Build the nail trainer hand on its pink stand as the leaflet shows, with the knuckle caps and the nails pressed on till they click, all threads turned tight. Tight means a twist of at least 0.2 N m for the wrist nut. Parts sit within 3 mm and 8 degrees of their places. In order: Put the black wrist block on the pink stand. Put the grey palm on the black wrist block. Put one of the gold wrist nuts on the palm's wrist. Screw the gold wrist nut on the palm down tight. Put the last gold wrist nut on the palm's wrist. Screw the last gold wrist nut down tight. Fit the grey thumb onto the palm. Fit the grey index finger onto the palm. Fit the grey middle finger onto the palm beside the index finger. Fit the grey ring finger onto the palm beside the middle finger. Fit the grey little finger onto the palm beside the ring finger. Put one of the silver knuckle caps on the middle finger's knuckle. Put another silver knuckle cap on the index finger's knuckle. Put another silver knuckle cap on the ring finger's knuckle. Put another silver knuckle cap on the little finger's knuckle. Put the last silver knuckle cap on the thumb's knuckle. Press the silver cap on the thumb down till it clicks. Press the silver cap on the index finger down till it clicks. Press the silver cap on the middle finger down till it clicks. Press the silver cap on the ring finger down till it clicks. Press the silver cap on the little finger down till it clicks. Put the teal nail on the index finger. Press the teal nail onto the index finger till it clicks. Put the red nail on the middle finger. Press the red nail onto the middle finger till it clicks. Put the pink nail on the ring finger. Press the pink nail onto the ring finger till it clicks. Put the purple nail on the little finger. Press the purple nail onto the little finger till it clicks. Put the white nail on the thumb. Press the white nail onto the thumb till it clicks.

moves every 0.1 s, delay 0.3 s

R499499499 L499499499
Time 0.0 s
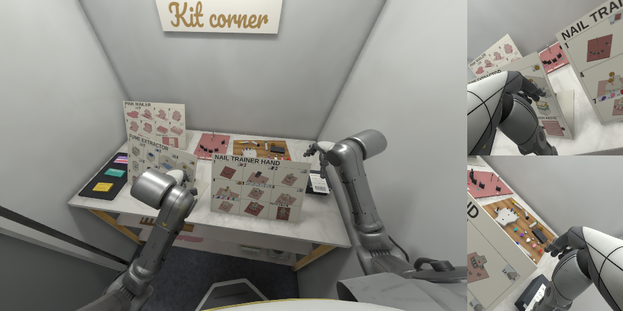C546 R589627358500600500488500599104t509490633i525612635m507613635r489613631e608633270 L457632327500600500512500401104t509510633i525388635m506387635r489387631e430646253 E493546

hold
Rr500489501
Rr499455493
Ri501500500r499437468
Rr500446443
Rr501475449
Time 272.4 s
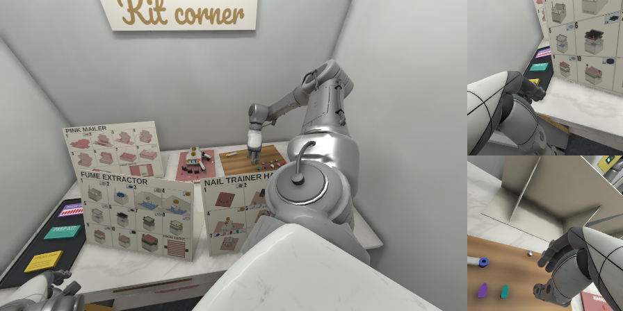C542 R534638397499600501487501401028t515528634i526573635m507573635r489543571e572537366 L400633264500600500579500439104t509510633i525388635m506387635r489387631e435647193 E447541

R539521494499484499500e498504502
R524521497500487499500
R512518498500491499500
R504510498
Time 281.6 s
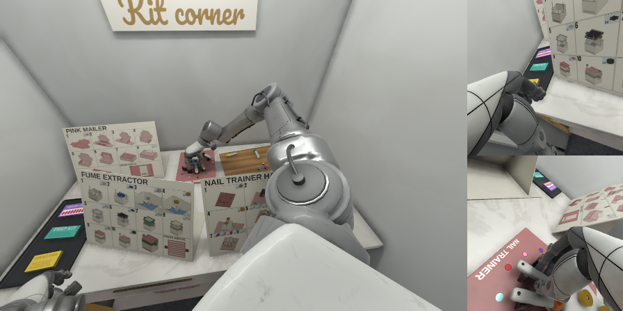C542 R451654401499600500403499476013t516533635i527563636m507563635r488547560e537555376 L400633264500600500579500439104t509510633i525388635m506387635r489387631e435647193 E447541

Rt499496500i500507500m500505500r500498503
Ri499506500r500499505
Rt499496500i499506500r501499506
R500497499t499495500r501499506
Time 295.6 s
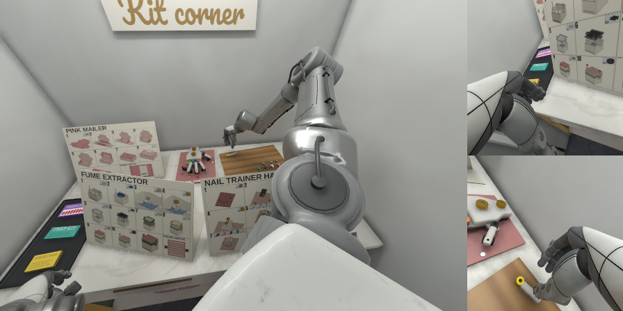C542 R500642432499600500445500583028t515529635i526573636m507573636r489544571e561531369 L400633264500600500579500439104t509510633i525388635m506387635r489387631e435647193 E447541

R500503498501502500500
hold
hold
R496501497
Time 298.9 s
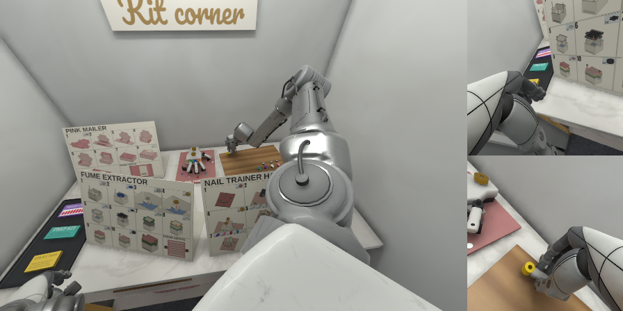C542 R501654433500600500462500593011t516537634i526563636m506564635r489544565e559541371 L400633264500600500579500439104t509510633i525388635m506387635r489387631e435647193 E447541

R503497491500519499500t502522492r500501498
R504497491500519499500t501522492
R504497491501519500500t501522492r500502499
R504497491501519499500t501522492
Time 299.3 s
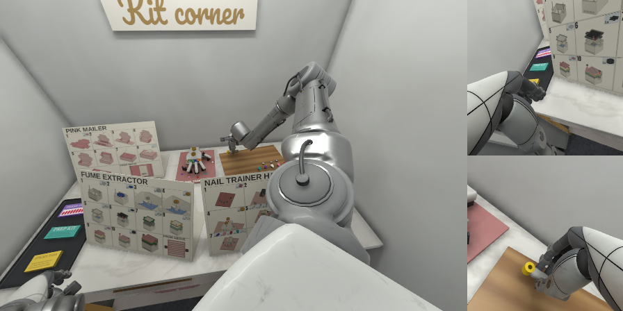C542 R502651430500600500486500599010t516537634i526563636m506564635r489545561e562540370 L400633264500600500579500439104t509510633i525388635m506387635r489387631e435647193 E447541

R503498491500519499500t501522492
R503498491500519500500t501522492
R503499491500519500500t501522492
R504499492500519499500t501522492
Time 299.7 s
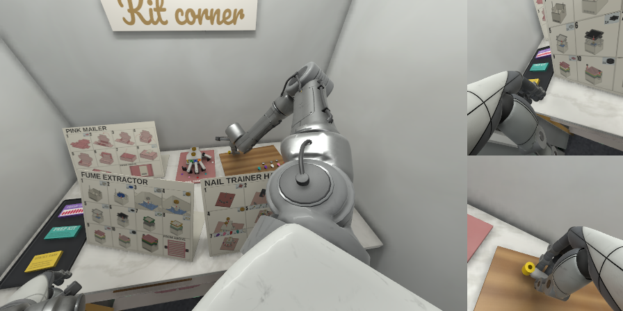C542 R504650427500600500514500599010t516537634i526563636m506564635r489547560e560540371 L400633264500600500579500439104t509510633i525388635m506387635r489387631e435647193 E447541

R503499492500519499500t501522492
R503499491500519500500t501522492
R503499491500519500500t501522492e484501504
R503500492500519499500t501522492
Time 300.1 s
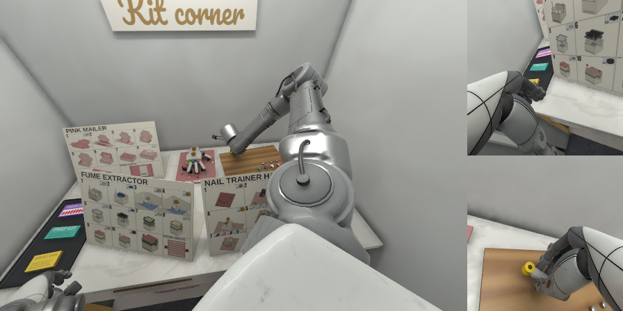C542 R506651424500600500540500592010t516537634i526563636m506564635r489547560e557540372 L400633264500600500579500439104t509510633i525388635m506387635r489387631e435647193 E447541

R503500492500519499500t501522492
R503501493500519499500t501522492
R503502493500519500500t501522492
R503503492500519500500t501522492
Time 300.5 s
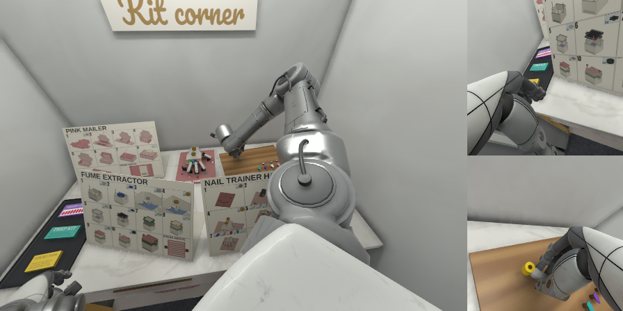C542 R507651420500600500564500577010t516537634i526563636m506564635r489547560e552540373 L400633264500600500579500439104t509510633i525388635m506387635r489387631e435647193 E447541

R503503493500519499500t501522492
R502504493500518499500t501522492
R502505494500518500500t500522492
R502506495500519500500t500522492
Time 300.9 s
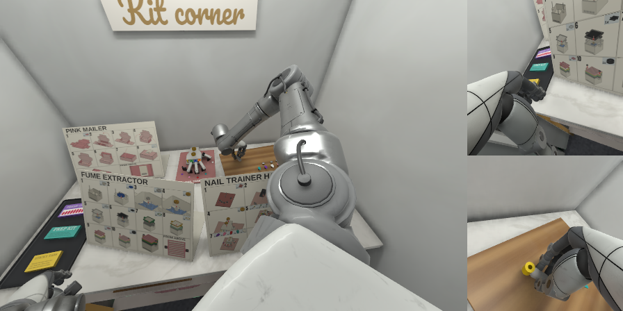C542 R509652418500600500582500557010t516537634i526563636m506564635r489547560e548542374 L400633264500600500579500439104t509510633i525388635m506387635r489387631e435647193 E447541

R502506496500519500500t500522492e482508503
R501506497500519499500t500522492
R500506498500517499500t500522492
R500508498500512500500t500522492
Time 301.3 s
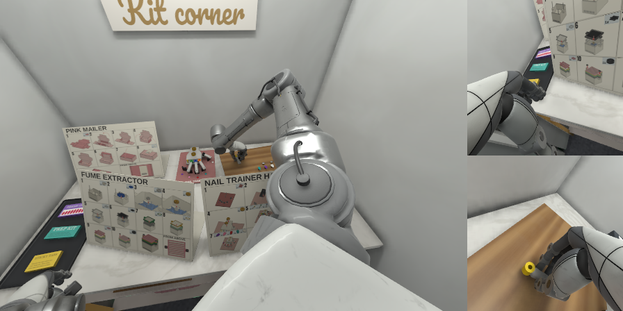C542 R510655416500600500595500532010t516537634i526563636m506564635r489547560e544545375 L400633264500600500579500439104t509510633i525388635m506387635r489387631e435647193 E447541

R501509498500506500500t500522492
R501506498t500522492
Rt500521492
Rt500522492
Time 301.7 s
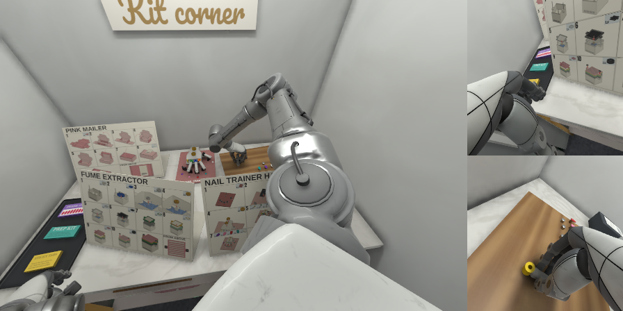C542 R510659415500600500599500511010t516537634i526563636m506564635r489547560e539548375 L400633264500600500579500439104t509510633i525388635m506387635r489387631e435647193 E447541

Rt500521492
Rt500516495i498491497m500493497
Rt500506498i499497499m500497499
Rt500499500i500501500m500501500
hold
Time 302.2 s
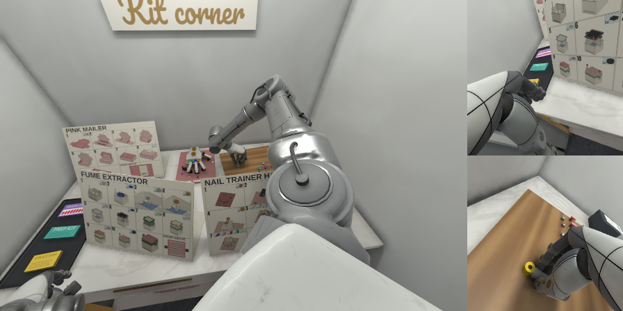C542 R510660415500600500599500511011t516536634i526563636m507564635r489547560e538549376 L400633264500600500579500439104t509510633i525388635m506387635r489387631e435647193 E447541

Ri500501500m500501500
R500499499t500500499i500501500m500501500
Rt500498500i500503500m500503500
Rt499494500i500508500m500507500r500499503
Rt499493500i500510499r500497506
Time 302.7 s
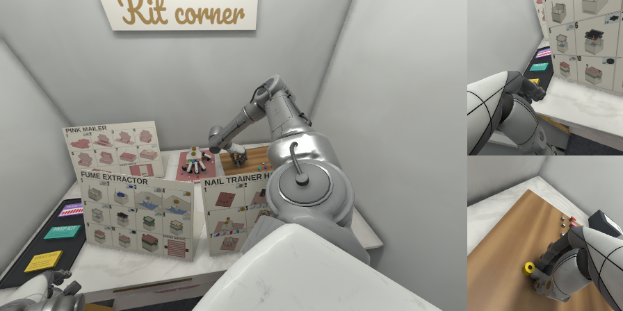C542 R510660415500600500599500511014t516535634i526565636m507565636r489547560e538549376 L400633264500600500579500439104t509510633i525388635m506387635r489387631e435647193 E447541

Rt499496500i499509499r500497507
Rt500498500i500503500r500498507
Ri500499500r500499505
R500497499
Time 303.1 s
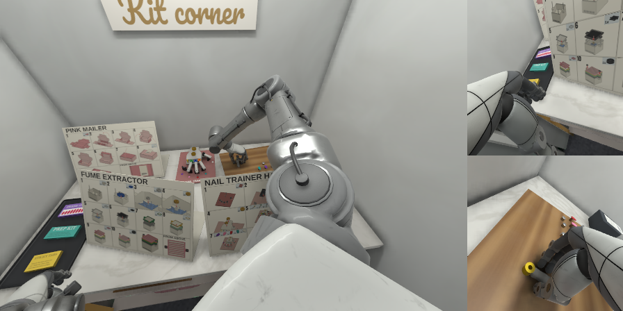C542 R510660415500600500599500511027t515529634i526573635m507572636r489545564e538549376 L400633264500600500579500439104t509510633i525388635m506387635r489387631e435647193 E447541

R501490499i500498500r500500502
R501482499
R500478499501496500500
R500480498500491500500
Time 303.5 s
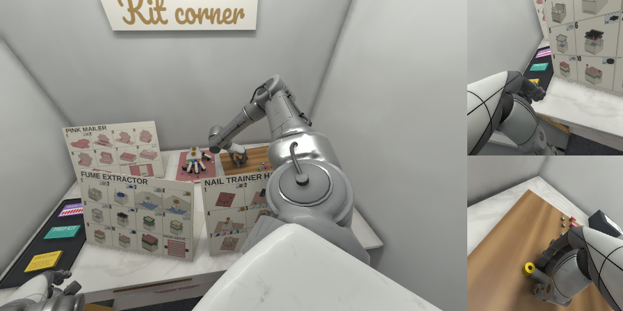C542 R510659416500600500599500511029t515528634i526574635m507572636r489543570e538549376 L400633264500600500579500439104t509510633i525388635m506387635r489387631e435647193 E447541

R500487498500486500500
R500494499500483500500
R500498499500482500500e506496499
R500498499500481500500
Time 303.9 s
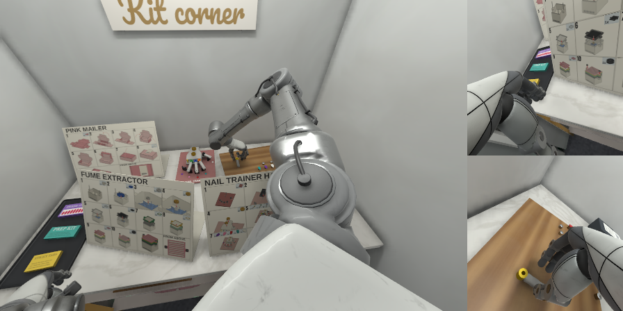C542 R510652416500600500598500519028t515528634i526573635m507572636r489543571e542545375 L400633264500600500579500439104t509510633i525388635m506387635r489387631e435647193 E447541

R500497499500481500500
R501498498500481500500
R501498499500481501500t500501500
R500498499500481501500
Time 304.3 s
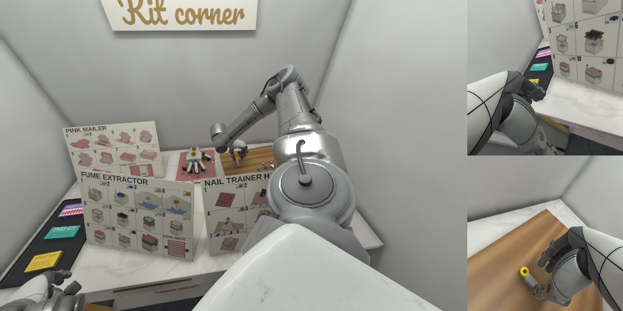C542 R510651416501600500589500545028t515528634i526573635m507572636r489543571e546542374 L400633264500600500579500439104t509510633i525388635m506387635r489387631e435647193 E447541

R500497499501482500500
R500497498501482500500
R501498499500481501500e513494496
R501498499500481501500
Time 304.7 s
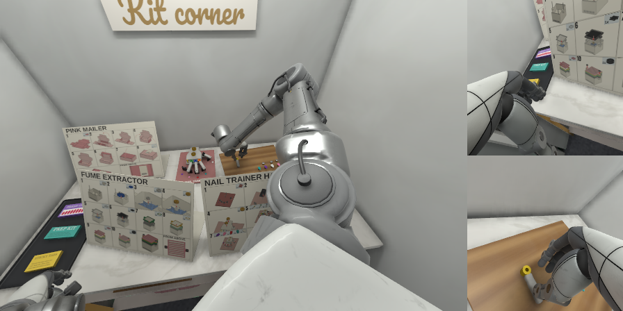C542 R510651416501600500574500568028t515529634i526573635m507572636r489543571e551541373 L400633264500600500579500439104t509510633i525388635m506387635r489387631e435647193 E447541

R501497499500481501500
R500497499500481500500
R501498499500481500500
R500498499500481501500
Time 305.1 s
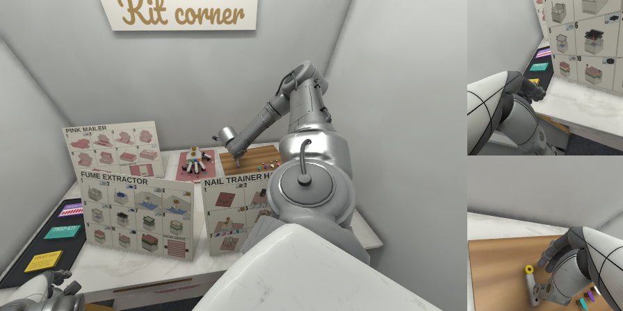C542 R510650416501600500552500585027t515529634i526573635m507572636r489543571e557539371 L400633264500600500579500439104t509510633i525388635m506387635r489387631e435647193 E447541

R501498499500482501500
R501498499500483501500
R501498499500489501500
hold
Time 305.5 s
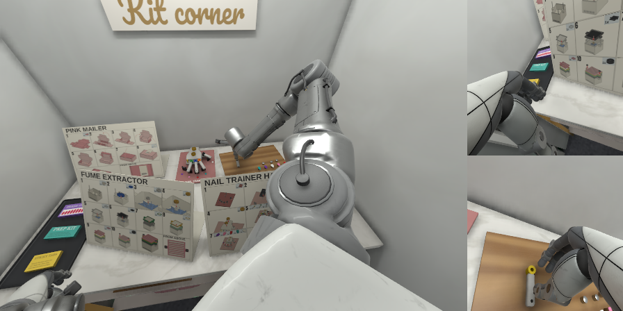C542 R510650416501600500526500596027t515529634i526573635m507572636r489543571e563538369 L400633264500600500579500439104t509510633i525388635m506387635r489387631e435647193 E447541

hold
hold
hold
hold
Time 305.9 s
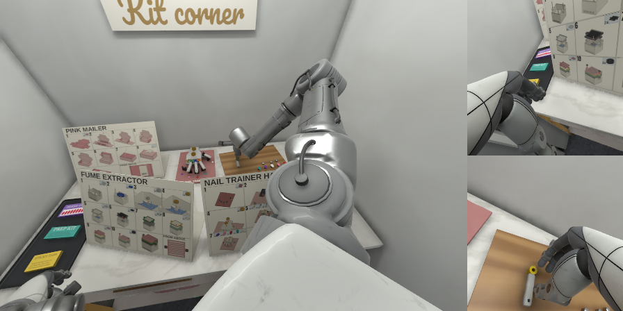C542 R510649416500600500514500599027t515529634i526573635m507572636r489543571e567537368 L400633264500600500579500439104t509510633i525388635m506387635r489387631e434647193 E447541

R500498500
hold
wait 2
R501498499501492500500
R501498499501484500500
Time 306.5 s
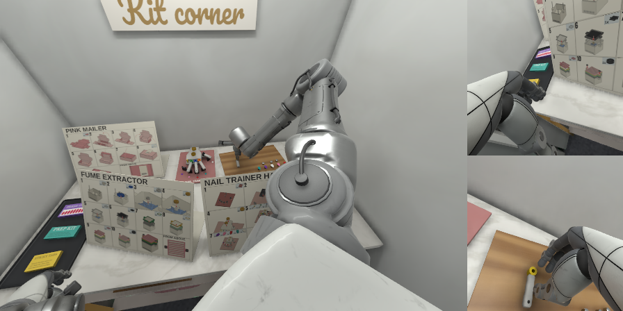C542 R510649417500600500514500599027t515529634i526573635m507572636r489543571e567537368 L400633264500600500579500439104t509510633i525388635m506387635r489387631e435647193 E447541

R501498499500481500500
R500498499500481500500
R500498500500481500500
R500498500500481500500e505496497
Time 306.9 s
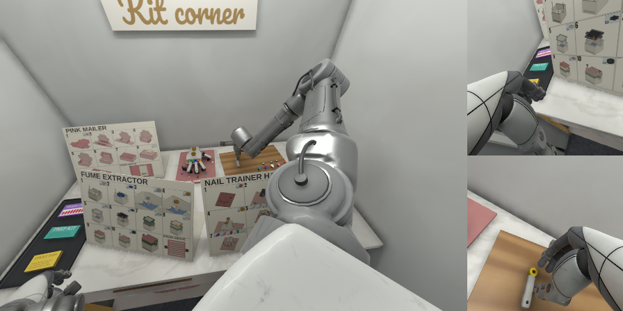C542 R510649417500600501503499600027t515529634i526573635m507572636r489543571e569537367 L400633264500600500579500439104t509510633i525388635m506387635r489387631e435647193 E447541

R501498500500481501500
R501497500500481501500
R501498500500481501500
R500498500500481501500
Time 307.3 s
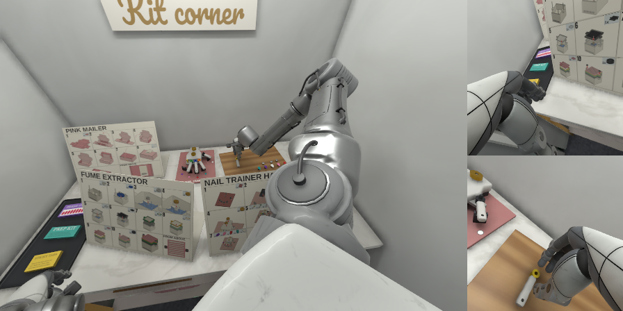C542 R509649417501600500475500597027t515529634i526573635m507572636r489543571e573536365 L400633264500600500579500439104t509510633i525388635m506387635r489387631e435647193 E447541

R500498500500481500500
R500498500500481500500
R500499500499481501500
R500499499499482500500
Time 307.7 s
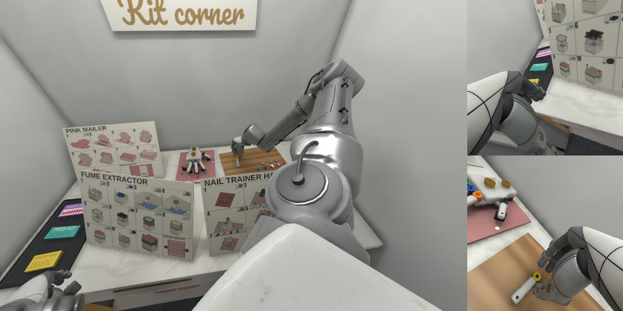C542 R509649418500600501450499586027t515529634i526573635m507572636r489543571e575536364 L400633264500600500579500439104t509510633i525388635m506387635r489387631e435647193 E447541

R501499500500482500500
R500498500500481500500
R502498500499481500500
R500497500500481501500
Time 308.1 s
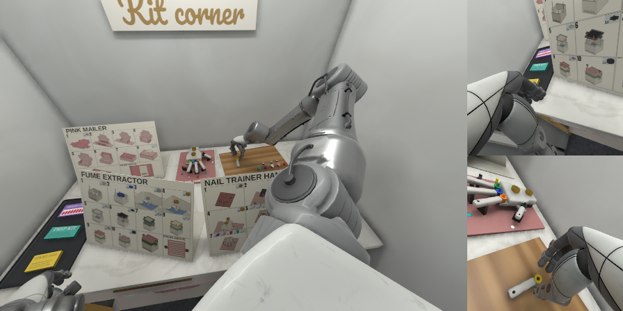C542 R509649418501600500428500569027t515529634i526573635m507572636r489543571e579539362 L400633264500600500579500439104t509510633i525388635m506387635r489387631e435647193 E447541

R499498500500481501500
R500499500500482501500
R500499501500482500500
R500499500500481500500
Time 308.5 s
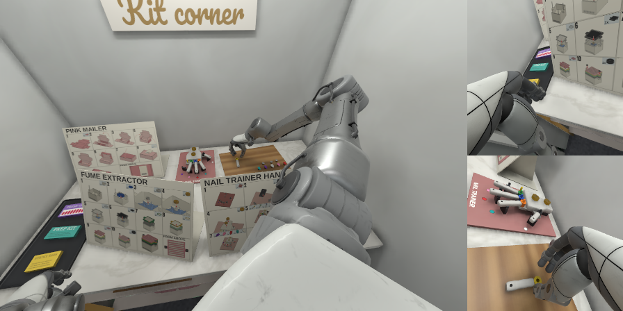C542 R509649418501600500412500547027t515529634i526573635m507572636r489543571e583546361 L400633264500600500579500439104t509510633i525388635m506387635r489387631e434647193 E447541

R500498500500481500500
R500499499500481500500
R500499500500482500500
R500499500499483500500
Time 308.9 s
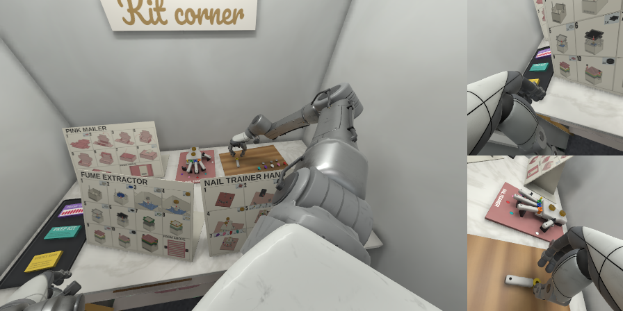C542 R509649419500600501402500521027t515529634i526573635m507572636r489543571e582551362 L400633264500600500579500439104t509510633i525388635m506387635r489387631e434647193 E447541

R500498500500488500500
hold
hold
hold
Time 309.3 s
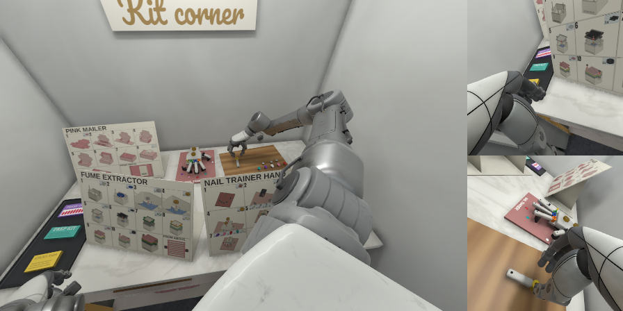C542 R509649419500600500400500494027t515529634i526573635m507572636r489543571e578556364 L400633264500600500579500439104t509510633i525388635m506387635r489387631e434647193 E447541

hold
R501503495
R501507491500499499500
R501512489499498500500
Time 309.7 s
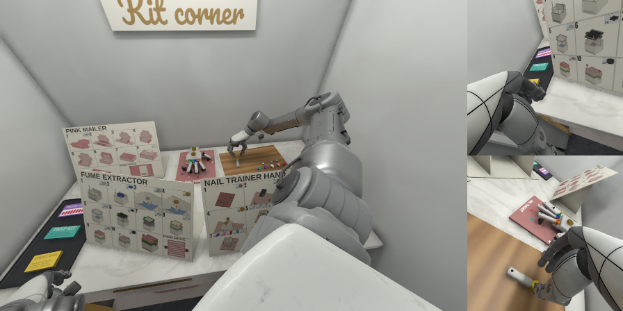C542 R509649419500600500401500490027t515529634i526573635m507572636r489543571e578557364 L400633264500600500579500439104t509510633i525388635m506387635r489387631e435647193 E447541

R501515490499498500500
R501518493
R500517496
R500513498
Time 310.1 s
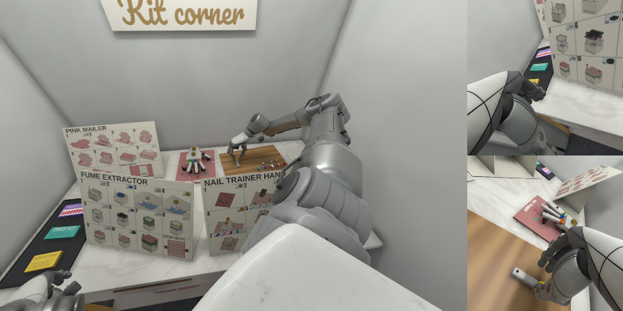C542 R509652417500600500401500488027t515529634i526573635m507572636r489543571e578558364 L400633264500600500579500439104t509510633i525388635m506387635r489387631e435647193 E447541

R500509498
hold
hold
hold
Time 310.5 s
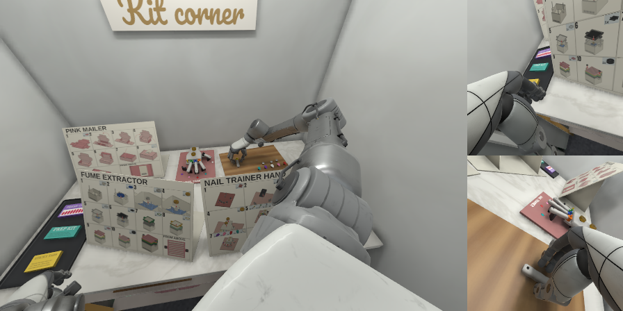C542 R509659415500600499401500487027t515529634i526573635m507572636r489543571e577563364 L400633264500600500579500439104t509510633i525388635m506387635r489387631e435647193 E447541

R500500499t500501500i500499500m500498500
Rt501505500i500495500m500495500
hold
Ri500495500m500495500
Rt501505500i500495500m500495500
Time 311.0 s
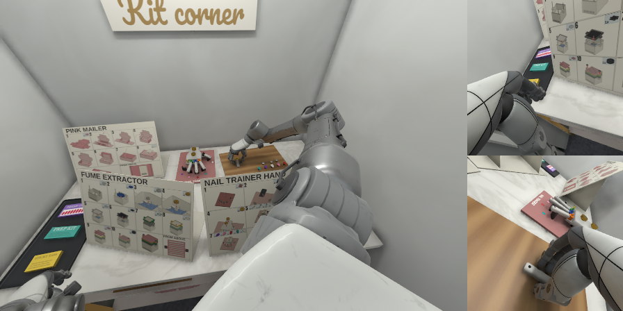C542 R509660416500600499401500487027t515529634i526572635m507572635r489543571e577564364 L400633264500600500579500439104t509510633i525388635m506387635r489387631e435647193 E447541

Rt501505500i500495500m500495500
Rt501506500i500495500m500495500
Rt501507500i500495500m500494500
Rt501503499i500499500m500499499
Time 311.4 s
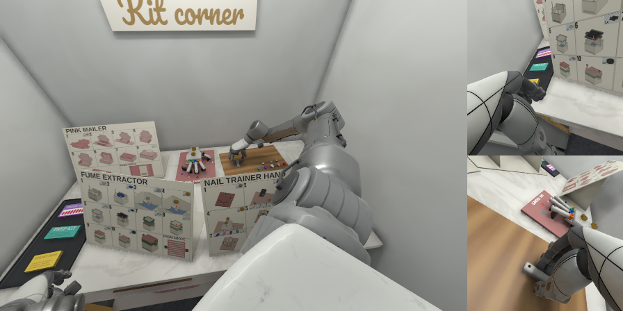C542 R510660416501600499401500487017t515532635i526566635m507565636r489543571e577564365 L400633264500600500579500439104t509510633i525388635m506387635r489387631e434647193 E447541

Rt501511497i499497499m500496498r500500499
Rt502520493i498493497m500493496r500500497
Rt503525491i498490496m499490495
R500499498t502524492r500500497
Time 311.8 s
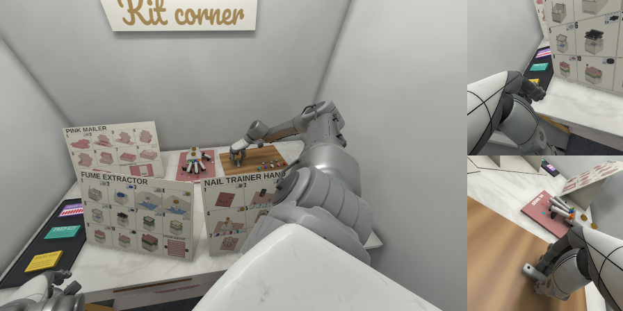C542 R510660416501600499401501487014t516533635i526563636m507562636r489543571e577564365 L400633264500600500579500439104t509510633i525388635m506387635r489387631e434647193 E447541

R500493498t502523492i498489496m499489495r500500497
R499485498t502523492r500500497
R498473498t502523492r500500497
R494464497500502500500t502523492r500501497
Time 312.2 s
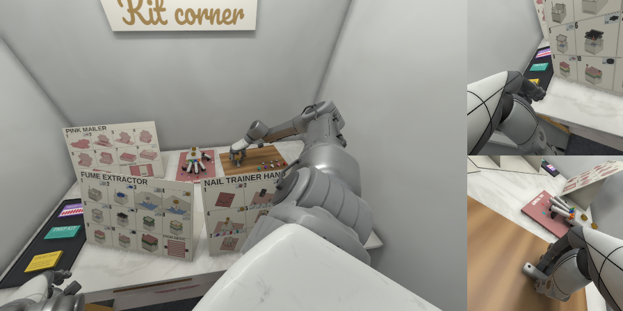C542 R510660415501600499401500487011t516535634i526563635m506562635r489544568e577564364 L400633264500600500579500439104t509510633i525388635m506387635r489387631e434647193 E447541

R483460497500505500500t502523492r500501497
R471463496500507500500t502523492r500501497
R459471495500508500500t502523492
R453481493500508501500t502523492r500501498
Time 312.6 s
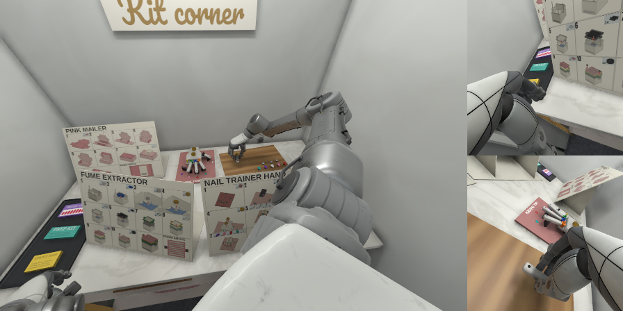C542 R508649415501600500401501489010t516535634i525563635m507562635r489544564e578557364 L400633264500600500579500439104t509510633i525388635m506387635r489387631e434647193 E447541

R449489493500508501500t502523492
R449494493500508500500t502523492r500502499
R448496492500508500500t502523492
R448497492500508500500t502523492
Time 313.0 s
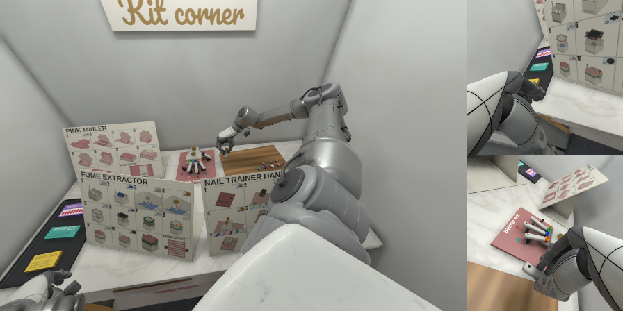C542 R490639413500600499400500501010t516535634i525563635m507562635r489545561e575551366 L400633264500600500579500439104t509510633i525388635m506387635r489387631e435647193 E447541

R448498492501508501500t502523492
R448499492501508501500t501523492
R449500492500508500500t501523492
R450502493500508500500t501523492
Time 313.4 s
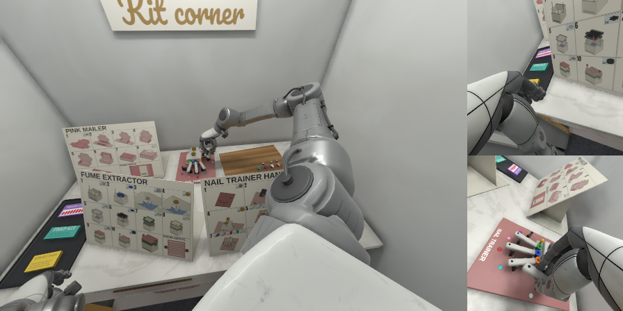C542 R468638411501600499401501513010t516535634i525563635m507562635r489547560e563553371 L400633264500600500579500439104t509510633i525388635m506387635r489387631e435647193 E447541

R454506493501507500500t501523492
R461509494501506500500t501523492
R475512495501505500500t501523492
R487512497t501522492
